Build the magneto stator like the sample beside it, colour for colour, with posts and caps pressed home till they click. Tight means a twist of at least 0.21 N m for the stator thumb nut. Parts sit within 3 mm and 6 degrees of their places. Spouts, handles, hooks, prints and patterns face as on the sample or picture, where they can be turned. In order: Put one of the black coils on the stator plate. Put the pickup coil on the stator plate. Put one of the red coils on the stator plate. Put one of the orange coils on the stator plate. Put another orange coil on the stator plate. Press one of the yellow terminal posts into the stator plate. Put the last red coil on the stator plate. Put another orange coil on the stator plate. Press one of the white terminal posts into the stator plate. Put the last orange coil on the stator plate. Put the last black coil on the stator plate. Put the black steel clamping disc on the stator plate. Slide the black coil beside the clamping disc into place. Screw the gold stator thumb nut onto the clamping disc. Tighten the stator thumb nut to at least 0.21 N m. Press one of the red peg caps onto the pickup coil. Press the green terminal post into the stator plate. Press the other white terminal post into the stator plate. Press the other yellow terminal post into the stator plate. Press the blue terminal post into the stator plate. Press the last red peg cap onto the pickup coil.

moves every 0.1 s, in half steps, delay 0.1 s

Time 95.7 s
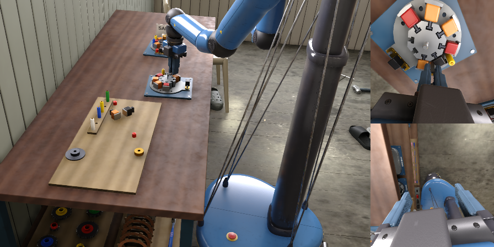C535 R574678685500600500599500513094e585643610 L496690619500600500430500571011e537627550

L500496500498500500510
L500498500
L500500500
L500498500500500500500
L500486498
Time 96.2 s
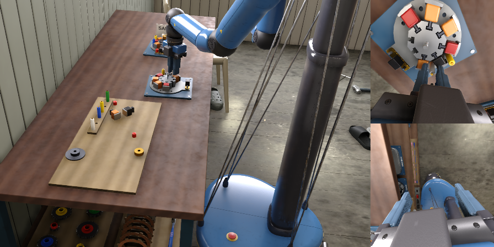C535 R574678685500600500599500513094e585642610 L496690619500600500430500571021e537627551

L499470496500502500521
L492454487500508500500
L484448470500516500500
L463464436500534500500
L445488402498552500500
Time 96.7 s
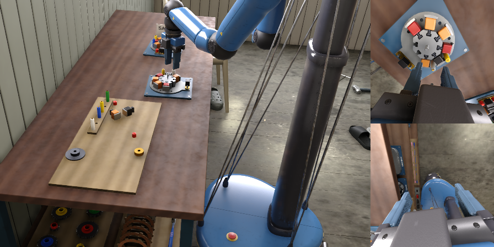C535 R574678685500600500599500513094e585642610 L492680612500600500441500581042e536629546

L435500386498562500500
L432504382500564500500
L430510382500564500500
L430514382498566500500
L432516382498566500500
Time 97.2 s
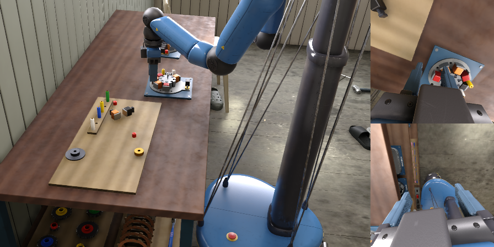C535 R574678685500600500599500513094e585642610 L473681580500600500497500600042e534635530

L432518382498566500500
L430522382498564502500
L432524384498564502500
L440524395498558500500
L446522412498550500500
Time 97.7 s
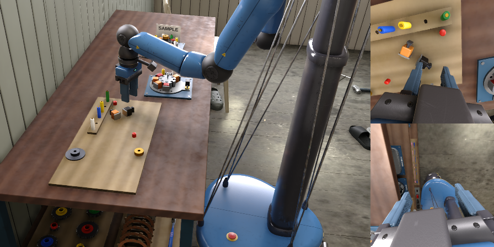C535 R574678685500600500599500513094e585642610 L455687549500600500554500584042e529635520

L462516438498536502500
L477510463500522502500
L490504483
L497500496498502500500
hold
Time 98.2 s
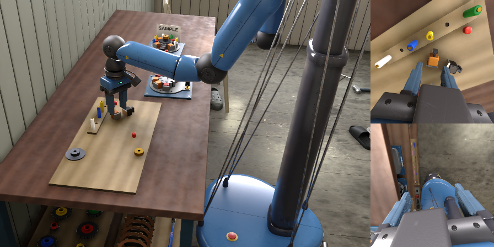C535 R574678685500600500599500513094e585642610 L449690539500600500569500572042e526634517

L500500500
L500502500500500500496
L500508500
L500514500
L502524500
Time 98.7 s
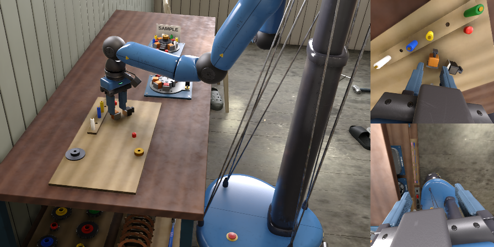C535 R574678685500600500599500513094e585642610 L449691539500600500569500572038e526634517

L502530500
L500524500
L500514500
L500506500
hold
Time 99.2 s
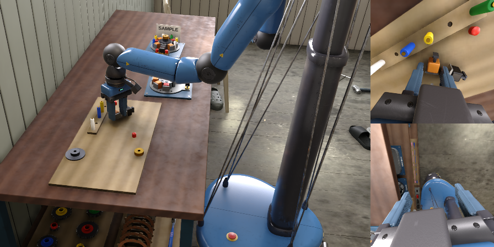C535 R574678685500600500599500513094e585642610 L449697539500600500569500572038e526634517

hold
L500500500500500500462
hold
hold
hold
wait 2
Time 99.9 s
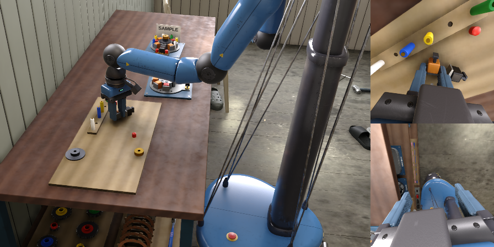C535 R574678685500600500599500513094e585642610 L449697539500600500569500572027e526634517

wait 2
L500484500
L502468500
L507450507
L519438522
L545446549500502500500
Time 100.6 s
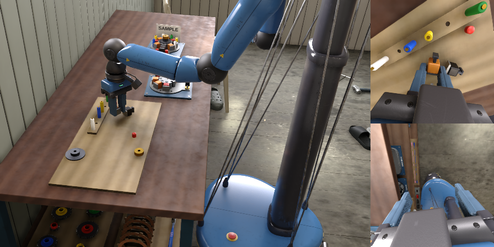C535 R574678685500600500599500513094e585642610 L450689540499600500569501573027e528635518

L570462575
L585472592500502500500
L590476599502504500500
L592482601502504498500
L592486601500504498500
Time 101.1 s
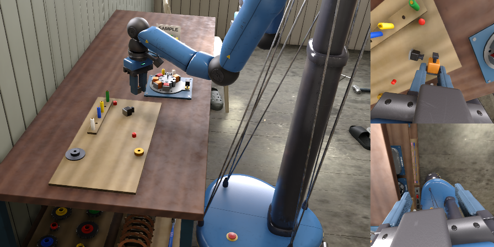C535 R574678685500600500599500513094e585642610 L471679563499600500571501571027e539638522

L592490601
L590492599502502500500
L583498592502504500500
L571504579
L550506556
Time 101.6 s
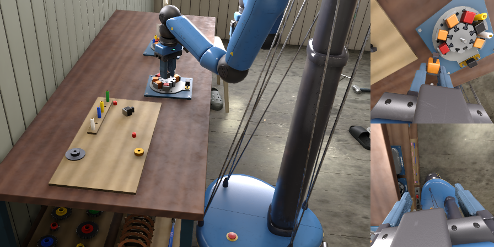C535 R574678685500600500599500513094e585642610 L495678589499600499573501568027e545638529

L529504535
L512502515
L503500504
hold
hold
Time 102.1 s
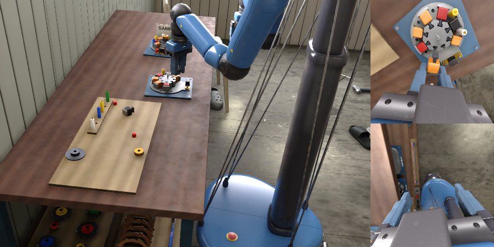C535 R574678685500600500599500513094e585642610 L500679595499600500573501568027e545637531

L500510500500502500500
L500524500
L500538500
L500546500
L502538500
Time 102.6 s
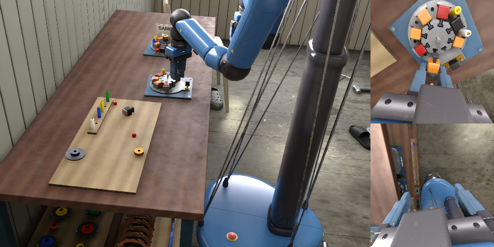C535 R574678685500600500599500513094e585642610 L500686595500600500574501568027e546638530

L502526500
L500516500
L500512500
L500506500
hold
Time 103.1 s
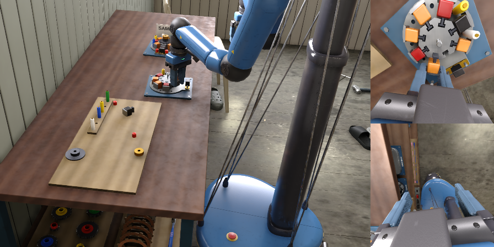C535 R574678685500600500599500513094e585642610 L500691595499600500574501568027e546638530

hold
L500508500
L500518500
L500518500
L500514500500500500510
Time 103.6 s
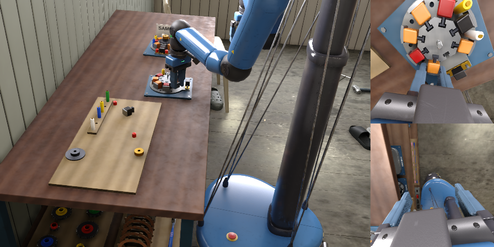C535 R574678685500600500599500513094e585642610 L500694595499600500574501568027e546638530

L500508500500500500507
L500502500
hold
hold
hold
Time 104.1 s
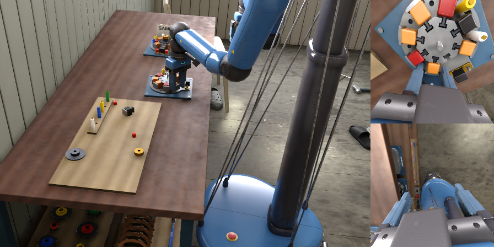C535 R574678685500600500599500513094e585642610 L500695595499600500574501568034e546638530

hold
hold
L500486500
L500472500
L500454500
L498440498500502500508
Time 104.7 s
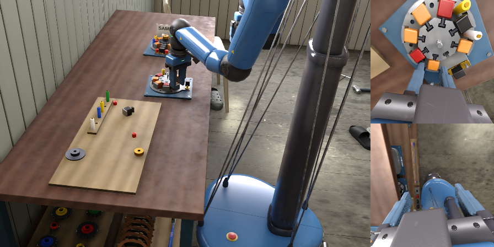C535 R574678685500600500599500513094e585642610 L500691595499600500574501568034e546638530

L488442485500512500500
L474456469500528500500
L453478446500550498500
L432496426498568498500
L423506417498576500500
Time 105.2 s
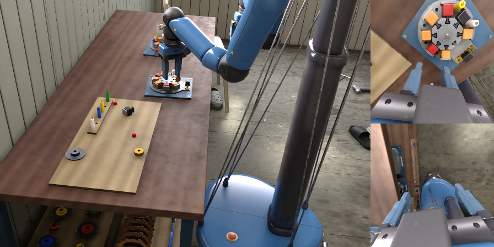C535 R574678685500600500599500513094e585642610 L490680584500600500593500538042e543638527

L422510415500580502500
L422514415500582502500
L420518416498580500500
L420522416498580500500
L423524417500580502500
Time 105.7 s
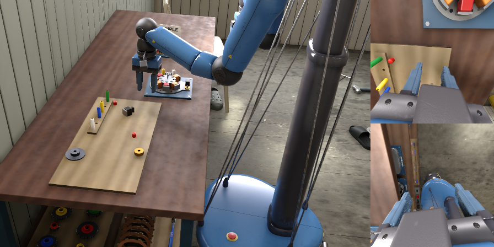C535 R574678685500600500599500513094e585642610 L468684561501600501593500464042e537637521

L432524426500570502500
L442522439498558502500
L460516457498542502500
L477510475500526500500
L489504489500512500500
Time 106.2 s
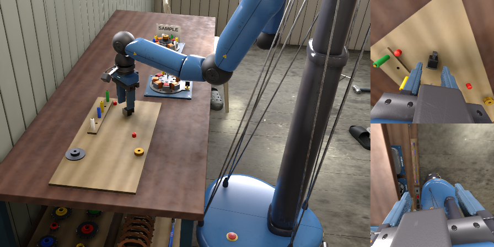C535 R574678685500600500599500513094e585642610 L455690546501600501566500425042e530636519

hold
hold
hold
L500508500
L500516500
L502526500
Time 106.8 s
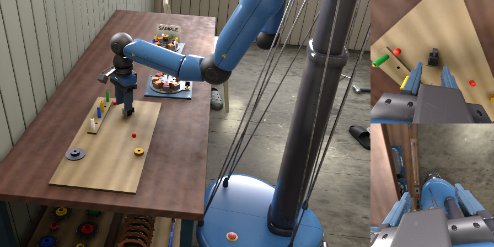C535 R574678685500600500599500513094e585642610 L454691546500600501565500424042e529635519

L502530500
L500524500
L500514500
L500506500
hold
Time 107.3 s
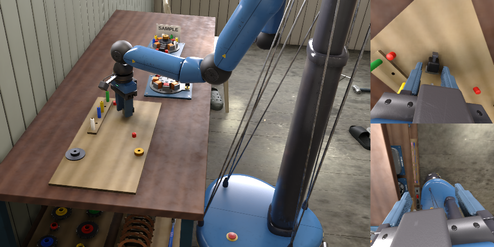C535 R574678685500600500599500513094e585642610 L455697546500600501565500424042e530635519

hold
L500500500500498500460
L500500500500498500460
L500500500500500500460
hold
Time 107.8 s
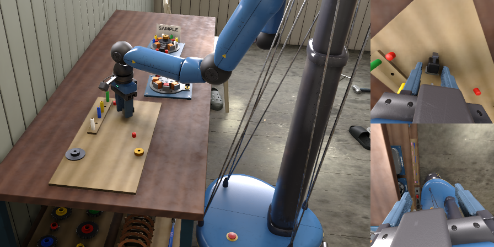C535 R574678685500600500599500513094e585642610 L455697546500600501565500424042e530635519

L500498500500500500461
hold
hold
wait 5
L500486500
L503470504500498500500
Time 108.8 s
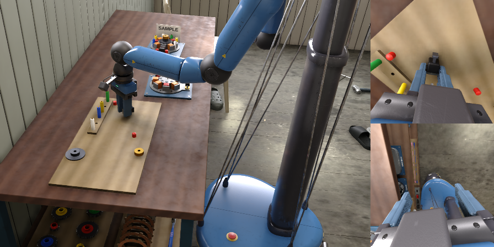C535 R574678685500600500599500513094e585642610 L455697546500600501565500424027e530635519

L512458515500486500500
L526454527500468500500
L542458547500444500500
L555466565500426500500
L560470573500418500500
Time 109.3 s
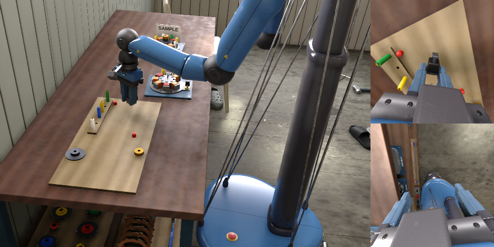C535 R574678685500600500599500513094e585642610 L461686554499600500586501449027e535637521

L562472573500416498500
L562474573502414498500
L562478573502414500500
L562480573502414500500
L562482575502414500500
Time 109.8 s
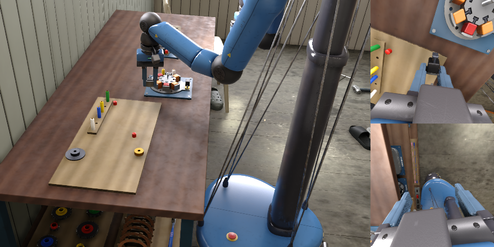C535 R574678685500600500599500513094e585642610 L479679574499600500597501526027e540638526

L562488575502414498500
L562496575502414498500
L562500575500416500500
L560502571500416500500
L555504563502424500500
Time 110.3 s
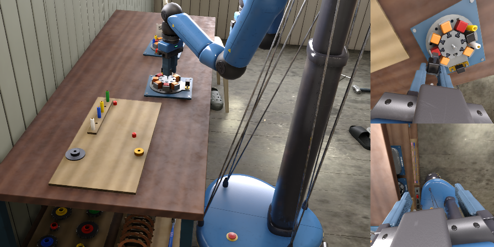C535 R574678685500600500599500513094e585642610 L496677595499600499548501588027e543636534

L545504555502436500500
L533504538502454500500
L519502524502472500500
L508500511502486500500
hold
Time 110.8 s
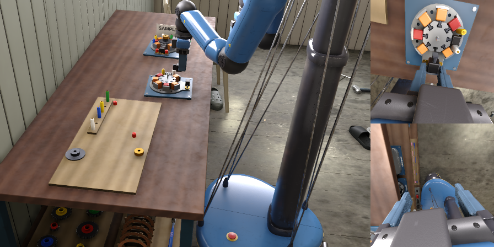C535 R574678685500600500599500513094e585642610 L505678606499600500505500600027e545635538

hold
L500510498
L498524498
L496538501
L496546501
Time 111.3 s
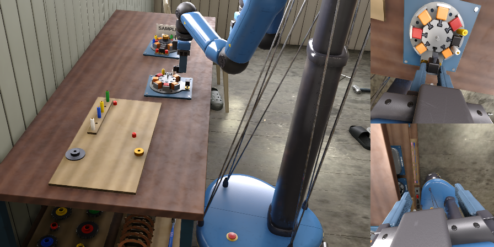C535 R574678685500600500599500513094e585642610 L505682606500600500504500600027e545635537

L498538500
L500526498
L500516500
L502514498
L500514498
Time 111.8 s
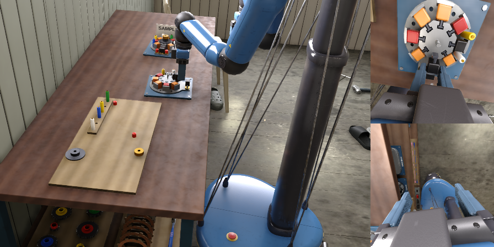C535 R574678685500600500599500513094e585642610 L505689606499600500504500600027e545635537

hold
L498508498
hold
L498506498
L498500498
L498492498
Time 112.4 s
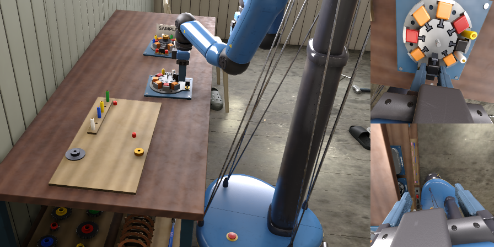C535 R574678685500600500599500513094e585642610 L505690606499600500504500600027e545636537

hold
L500494500
hold
hold
L502498500
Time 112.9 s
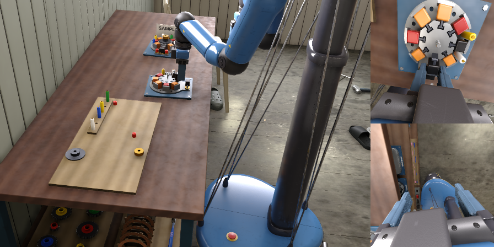C535 R574678685500600500599500513094e585642610 L505689606500600500504500600027e545635537

L504500501
L504504501
L502508500
L500508498
L500506500
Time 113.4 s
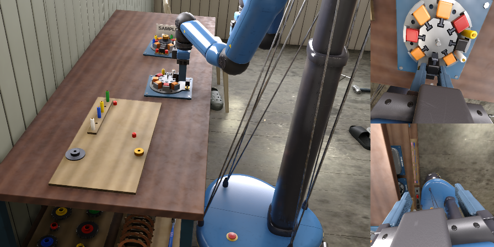C535 R574678685500600500599500513094e585642610 L505690606500600500504500600027e545636537

L500506500
hold
hold
L500498498
L500492498
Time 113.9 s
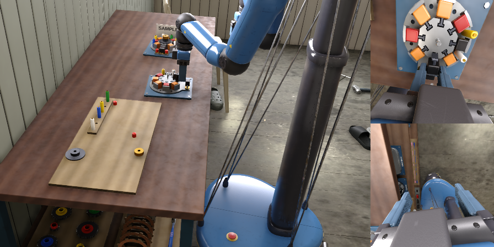C535 R574678685500600500599500513094e585642610 L505690606499600500504500600027e545636537

L496490501
L496496501
L498502500
L500506500
L500508500
